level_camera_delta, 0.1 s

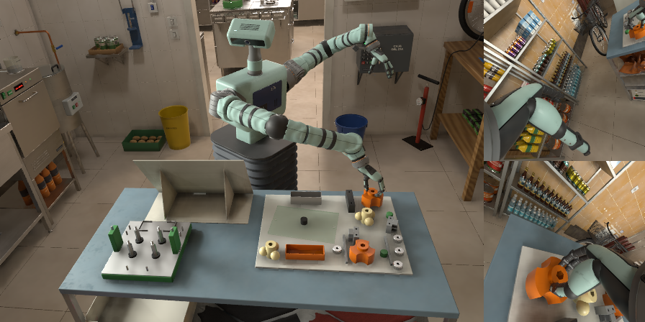R 421 930 1210, 0 100 0, 70 0 -72, 29, tips 13 19 104, 20 61 105, 5 60 105. L 583 674 1757, 0 100 0, -69 0 72, 81, tips 13 10 103, 18 -89 104, 3 -89 105. Base. Camera 1003, -5 53 85, 100 9 0

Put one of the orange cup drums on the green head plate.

R499488500500500500485t501522494i498488497m500490496 L500500500
